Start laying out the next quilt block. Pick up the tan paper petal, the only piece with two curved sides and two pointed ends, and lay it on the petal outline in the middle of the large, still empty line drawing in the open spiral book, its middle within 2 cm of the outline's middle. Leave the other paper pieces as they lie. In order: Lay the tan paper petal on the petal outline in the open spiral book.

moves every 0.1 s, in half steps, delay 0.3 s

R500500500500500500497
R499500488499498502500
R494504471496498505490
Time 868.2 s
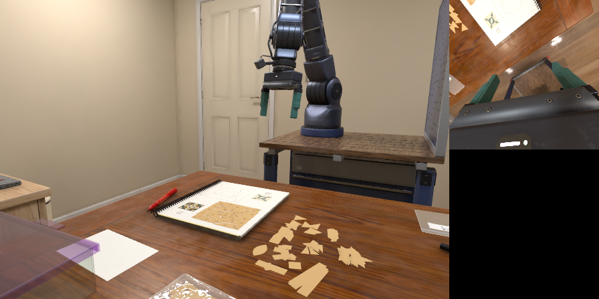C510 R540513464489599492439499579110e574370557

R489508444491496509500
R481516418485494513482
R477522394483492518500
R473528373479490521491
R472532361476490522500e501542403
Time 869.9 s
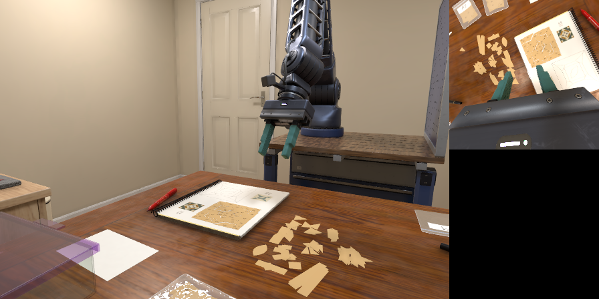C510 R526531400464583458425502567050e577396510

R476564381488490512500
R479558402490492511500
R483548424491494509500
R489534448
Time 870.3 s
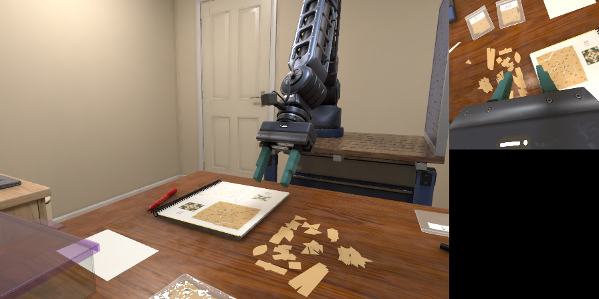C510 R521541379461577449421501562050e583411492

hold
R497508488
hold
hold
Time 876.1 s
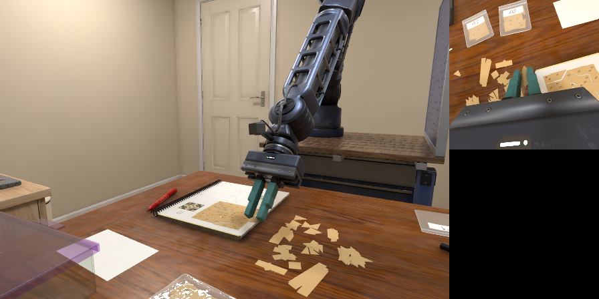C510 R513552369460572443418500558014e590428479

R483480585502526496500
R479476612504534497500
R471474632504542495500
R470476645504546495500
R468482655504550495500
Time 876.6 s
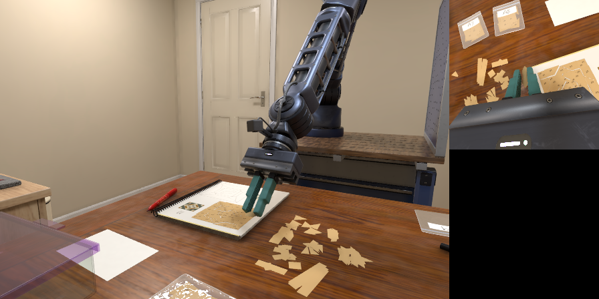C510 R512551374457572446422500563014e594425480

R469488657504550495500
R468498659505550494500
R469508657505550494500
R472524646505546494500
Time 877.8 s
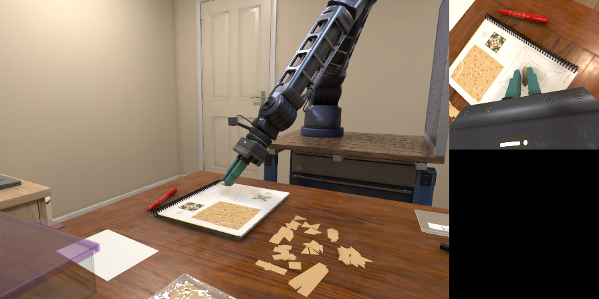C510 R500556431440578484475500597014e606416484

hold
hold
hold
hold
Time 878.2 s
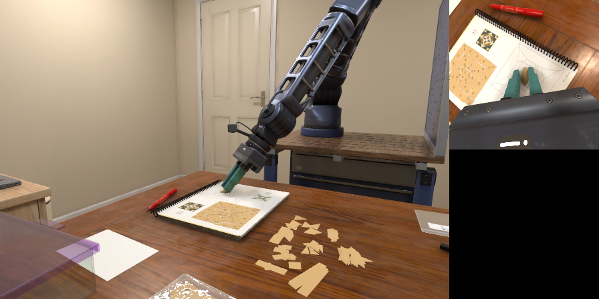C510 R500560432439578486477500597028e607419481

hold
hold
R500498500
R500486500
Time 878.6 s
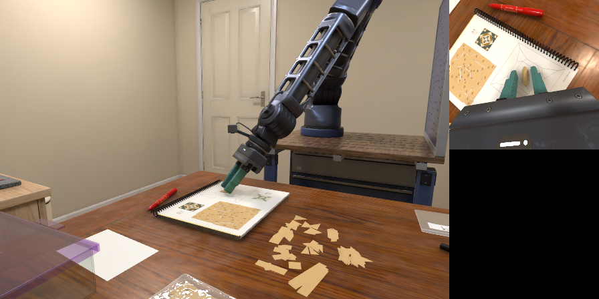C510 R500560432439578486477500597028e607419481

R499476502500500500478
R499476502
hold
hold
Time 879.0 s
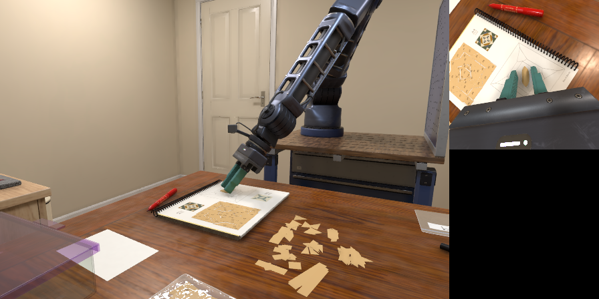C510 R500560432439578486477500597028e607419481

hold
hold
hold
hold
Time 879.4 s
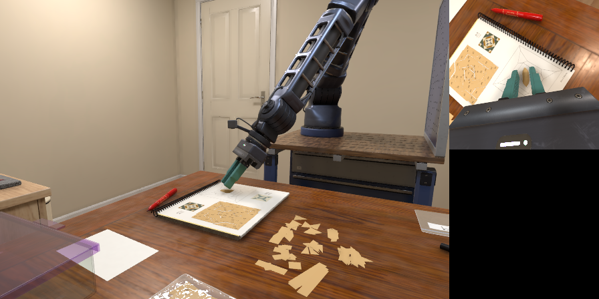C510 R500557432439578486477500597002e606416483

R500508500
R500518500
R500524500
R500522500
R500516500
R500508500
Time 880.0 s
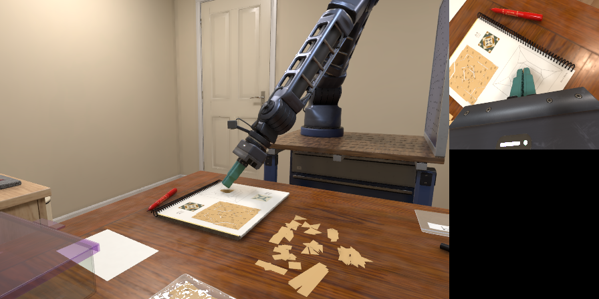C510 R500558432439578486477500597002e606417483

R502494501
R504476502500500500540e500480513
R510448502500500500540e499454530
R518420504500500500540e501430551
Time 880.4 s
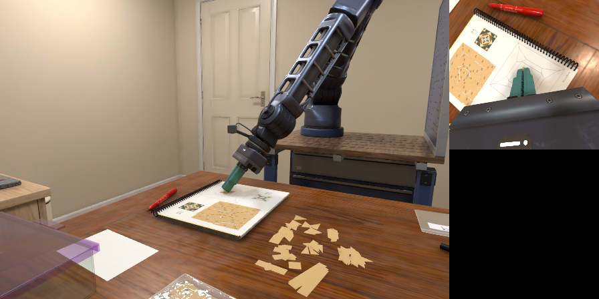C510 R500560432439578486477500597002e607420481

R534400507500500500540e509410566
R546392510500500500540e515404576
R554402512500500500540e523412573
R551418513500500500540e524428562
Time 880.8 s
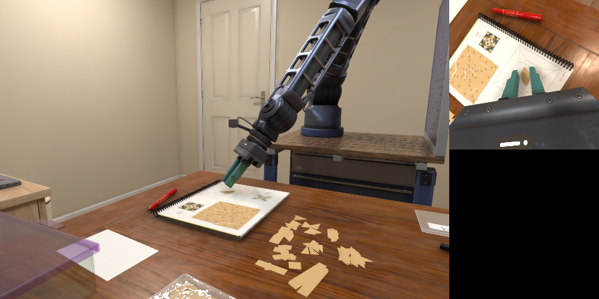C510 R501554433439578486477500597034e607414484

R537446511501500498527e518452542
Re511474525
R508488502
R503498499500500500500
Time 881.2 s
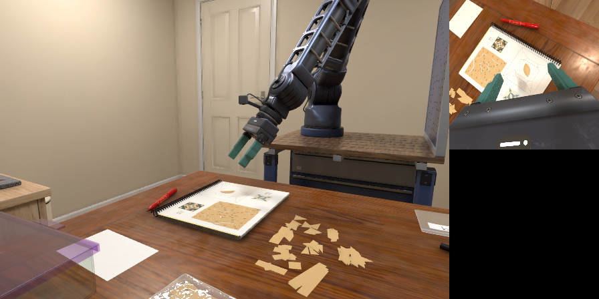C510 R509538434439578485477500597110e611399497

hold
R500500500
hold
hold
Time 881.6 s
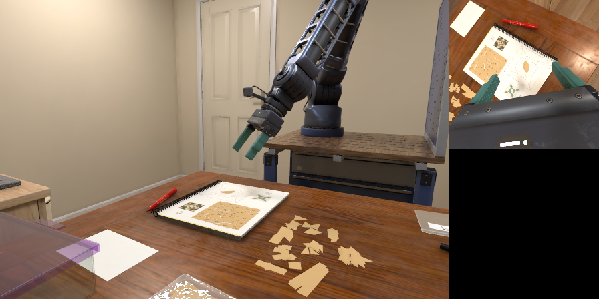C510 R511536435440579486477500597110e612398498

hold
hold
hold
hold
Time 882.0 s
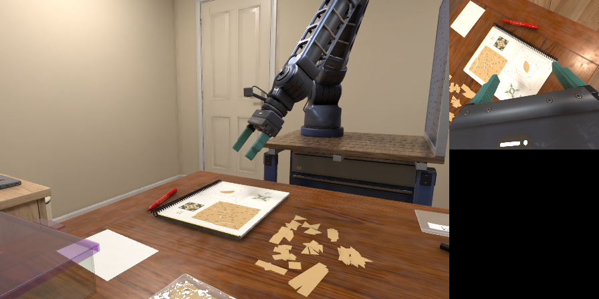C510 R511536435440578485477500597110e612398498

hold
hold
hold
hold
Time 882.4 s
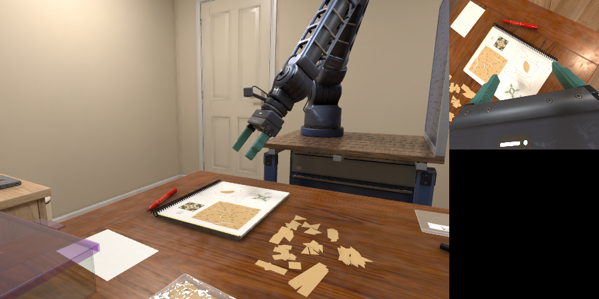C510 R511536435440578485477500597110e612398498

done
